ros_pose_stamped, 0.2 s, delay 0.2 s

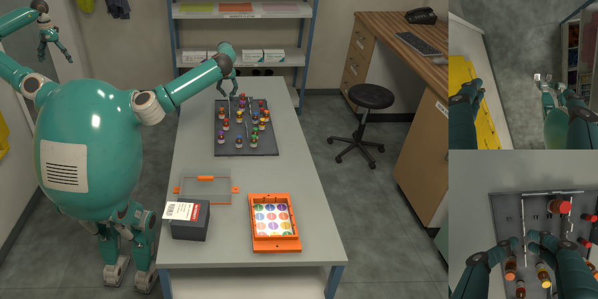R 524 -454 943, 2 -7 -100, 20 -98 7, 14, tips 0 -16 145, 12 15 147, -12 15 147. L 375 355 1126, 0 0 -100, 0 -100 0, 126, tips 0 75 145, 12 -74 147, -12 -74 147. Base. Camera -1007 -731 1772, 78 15 -61, 19 -98 0
right_pose: {position: {x: 0.5235, y: -0.4539, z: 0.9433}, orientation: {x: 0.994, y: 0.102, z: 0.007, w: 0.036}}
right_gripper: {position: 0.0138}
right_thumb: {thumb_x: 0.0000, thumb_y: -0.0161, thumb_z: 0.1453}
right_index: {index_x: 0.0115, index_y: 0.0148, index_z: 0.1466}
right_middle: {middle_x: -0.0115, middle_y: 0.0148, middle_z: 0.1466}
left_pose: {position: {x: 0.3755, y: 0.3547, z: 1.1259}, orientation: {x: 1.000, y: 0.001, z: 0.000, w: 0.001}}
left_gripper: {position: 0.1261}
left_thumb: {thumb_x: 0.0000, thumb_y: 0.0751, thumb_z: 0.1455}
left_index: {index_x: 0.0115, index_y: -0.0741, index_z: 0.1465}
left_middle: {middle_x: -0.0115, middle_y: -0.0741, middle_z: 0.1465}
base: {forward: 0.0000, left: 0.0000, turn_left: 0.000}

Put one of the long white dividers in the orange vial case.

right_pose: {position: {x: 0.5261, y: -0.4559, z: 0.9236}, orientation: {x: 0.994, y: 0.103, z: 0.008, w: 0.036}}
right_gripper: {position: 0.0141}
right_thumb: {thumb_x: 0.0000, thumb_y: -0.0169, thumb_z: 0.1451}
right_index: {index_x: 0.0115, index_y: 0.0147, index_z: 0.1463}
right_middle: {middle_x: -0.0115, middle_y: 0.0147, middle_z: 0.1463}
left_pose: {position: {x: 0.3756, y: 0.3548, z: 1.1257}, orientation: {x: 1.000, y: 0.001, z: 0.000, w: 0.001}}
base: {forward: 0.0001, left: 0.0001, turn_left: 0.000}
